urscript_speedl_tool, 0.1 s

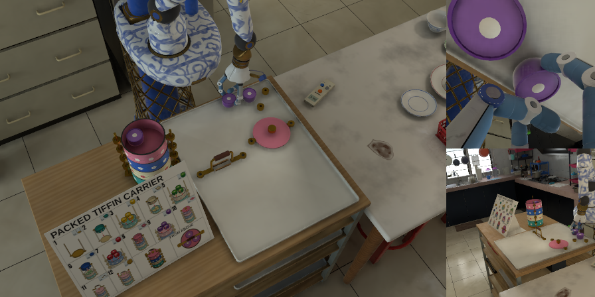R 29 1384 1143, -15 97 -17, -68 -23 -70, 48, tips 0 29 102, 30 15 147, -31 15 147. Base. Camera 1419, -1 84 55, 100 1 0

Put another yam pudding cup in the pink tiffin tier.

speedl(in_tool([-0.001, 0.053, -0.131, 0.00, 0.00, 0.00]), a=5)
rq_move(195)
set_thumb([0.000, 0.000, 0.000])
set_index([0.000, 0.000, 0.000])
set_middle([0.000, 0.000, 0.000])
set_base([0.000, 0.000, 0.00])
